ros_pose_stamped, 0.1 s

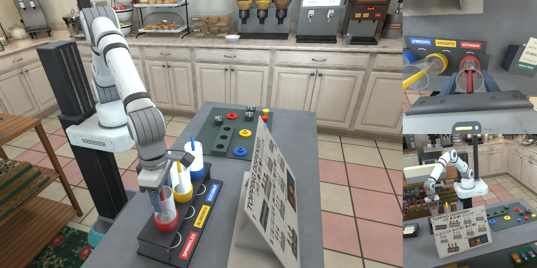R 519 -420 194, 1 1 -100, 14 -99 -1, 57. Base. Camera 799 -819 690, -31 78 -54, 94 33 -6
pose: {position: {x: 0.5190, y: -0.4201, z: 0.1943}, orientation: {x: -0.998, y: -0.069, z: -0.003, w: 0.004}}
gripper: {position: 0.0571}
base: {forward: 0.0000, left: 0.0000, turn_left: 0.000}

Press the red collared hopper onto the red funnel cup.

pose: {position: {x: 0.5187, y: -0.4208, z: 0.1930}, orientation: {x: -0.998, y: -0.069, z: -0.003, w: 0.003}}
gripper: {position: 0.0741}
base: {forward: 0.0001, left: 0.0000, turn_left: 0.000}
